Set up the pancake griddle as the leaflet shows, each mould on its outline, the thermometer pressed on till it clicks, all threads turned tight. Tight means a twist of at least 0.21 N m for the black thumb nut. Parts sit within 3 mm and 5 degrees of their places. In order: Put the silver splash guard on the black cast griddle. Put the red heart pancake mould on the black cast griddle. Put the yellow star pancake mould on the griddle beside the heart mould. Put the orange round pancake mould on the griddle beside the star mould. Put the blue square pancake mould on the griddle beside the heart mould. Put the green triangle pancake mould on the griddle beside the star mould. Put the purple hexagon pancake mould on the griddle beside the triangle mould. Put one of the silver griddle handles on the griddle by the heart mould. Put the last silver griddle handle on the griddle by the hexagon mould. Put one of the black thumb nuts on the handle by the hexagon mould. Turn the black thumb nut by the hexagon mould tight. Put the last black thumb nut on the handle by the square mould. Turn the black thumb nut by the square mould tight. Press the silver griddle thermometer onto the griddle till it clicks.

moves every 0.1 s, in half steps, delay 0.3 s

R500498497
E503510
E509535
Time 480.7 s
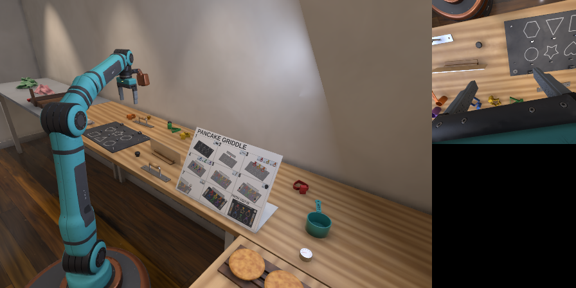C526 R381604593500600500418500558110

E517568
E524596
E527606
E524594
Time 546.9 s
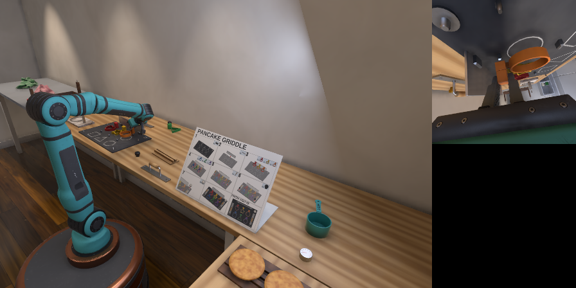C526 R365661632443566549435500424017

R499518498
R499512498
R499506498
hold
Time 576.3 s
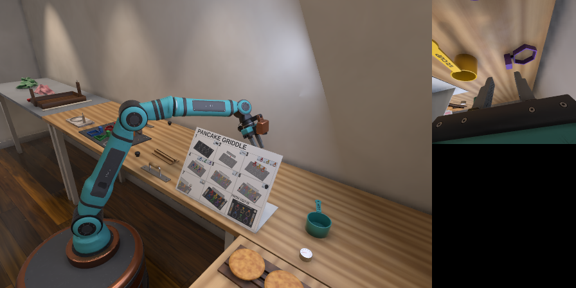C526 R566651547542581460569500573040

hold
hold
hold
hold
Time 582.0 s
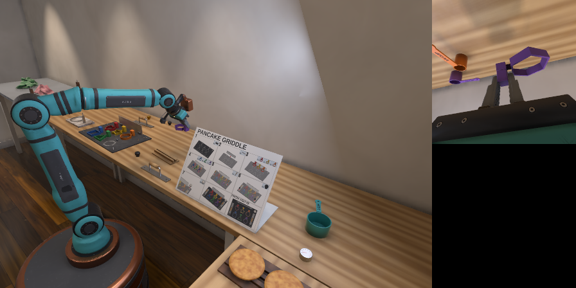C526 R462634583540581544425500567017

hold
hold
hold
R500498497
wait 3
R452504513500484500500
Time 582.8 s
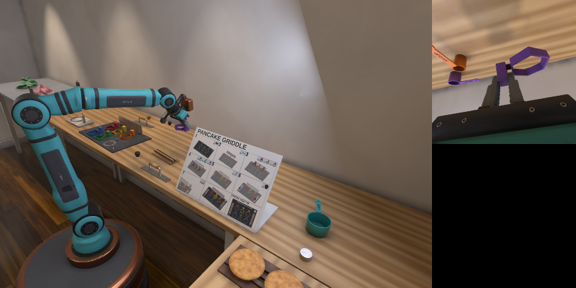C526 R463634583539581544425500566017

R406512527500468500500
R371516537502454499500
R362516537502450499500
R362518539501450502500
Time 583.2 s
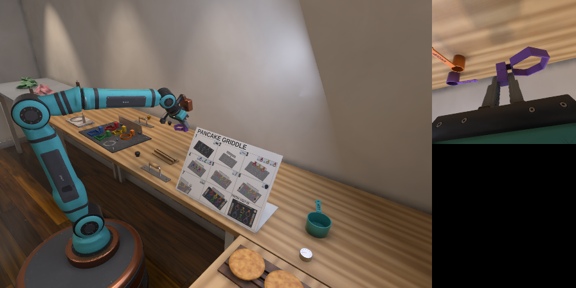C526 R457635585536581546421500561017

R362520536499450503500
R364520535501450502500
R365520533501448502500
R366518533501448502500
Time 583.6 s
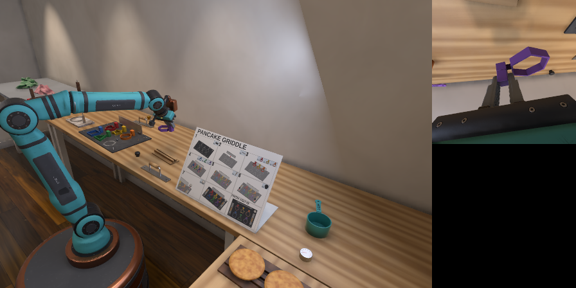C526 R434639591522581554407501536017

R368518532500448502500
R369520532500448502500
R370520528500448502500
R372520526500450502500
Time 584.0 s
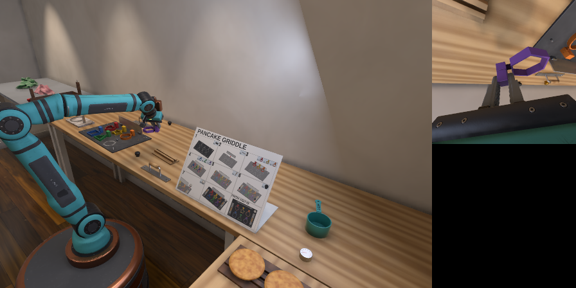C526 R412642597505581558400501507017

R374520525500450502500
R377520524500450502500
R378520522502448502500
R381520521501448502500
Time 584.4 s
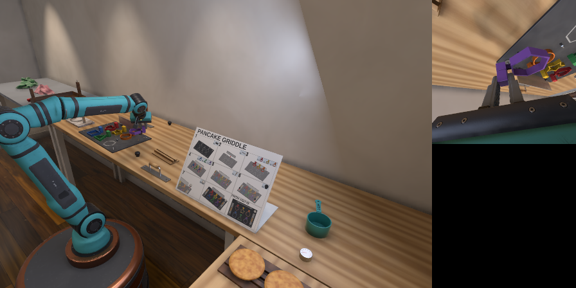C526 R390646602488581557402501478017

R381520521501448503500
R382520520499450502500
R383522519499450502500
R391526516499452502500
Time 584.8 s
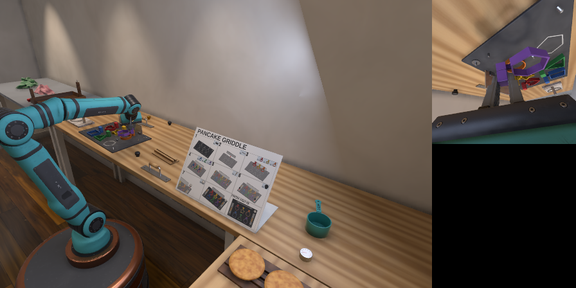C526 R370650606472581551413501451017

R405530515500458503500
R434538511501470501500
R465542504
R486532499
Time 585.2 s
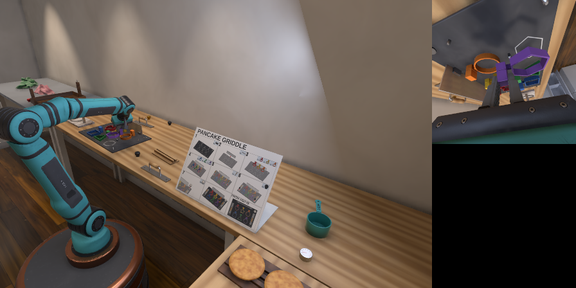C526 R352655610459582541430501429017

hold
hold
hold
hold
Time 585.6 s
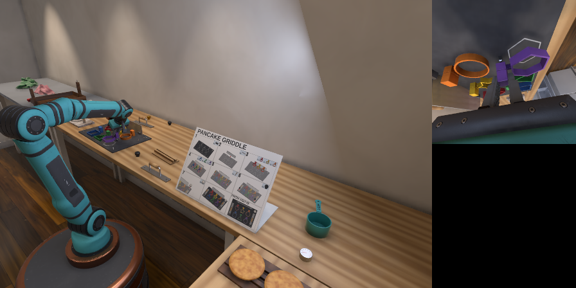C526 R347661610456581539435501424017

R499500498498500501500
R500502500
R500506500
R500512500
R499518498
R499520498
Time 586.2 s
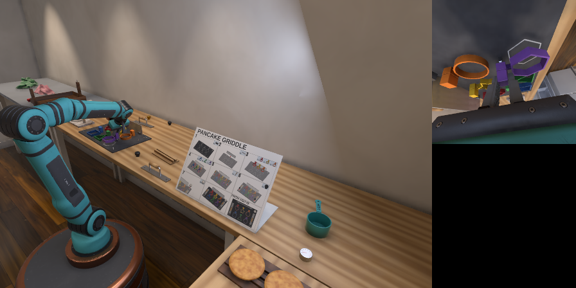C526 R347661611456581538435500424017

R499518498
R499512498
R499506498
hold
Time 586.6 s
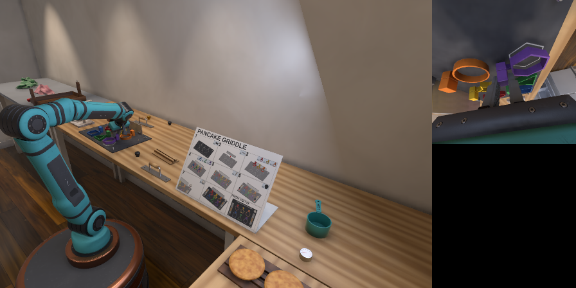C526 R347664611455581538435500424017

hold
R499500498500500500525
hold
hold
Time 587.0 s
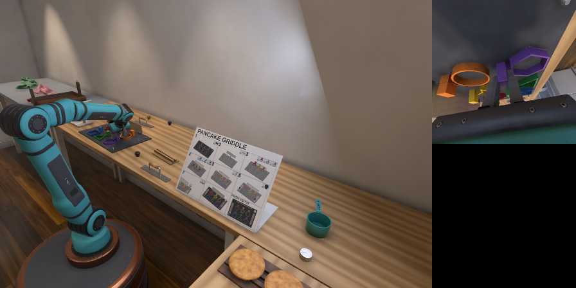C526 R347666611455581538435500424017

hold
R500494497
R506476492
R515452490
R525424502501498502500
